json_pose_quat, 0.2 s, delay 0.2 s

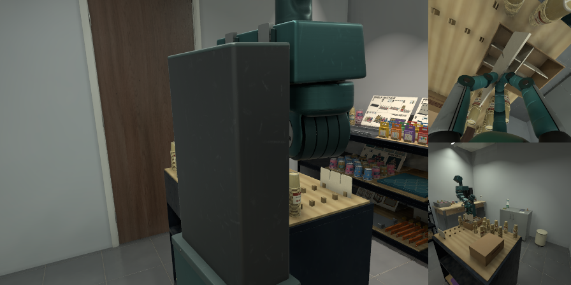R 358 538 220, 7 0 -100, -99 9 -7, 0, tips 0 -12 151, 6 3 152, -6 3 153. Base. Camera -353 -398 534, 47 85 -22, 87 -49 -5
{"arm": {"position": [0.358, 0.538, 0.220], "rotation": [0.026, -0.673, 0.739, -0.023], "gripper": 0.000, "thumb": [0.000, -0.012, 0.151], "index": [0.006, 0.003, 0.152], "middle": [-0.006, 0.003, 0.153]}, "base": [0.000, 0.000, 0.000]}

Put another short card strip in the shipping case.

{"arm": {"position": [0.353, 0.540, 0.217], "rotation": [0.021, -0.673, 0.739, -0.023], "gripper": 0.003, "thumb": [0.000, -0.002, 0.146], "index": [-0.011, -0.006, 0.141], "middle": [0.012, -0.007, 0.140]}}
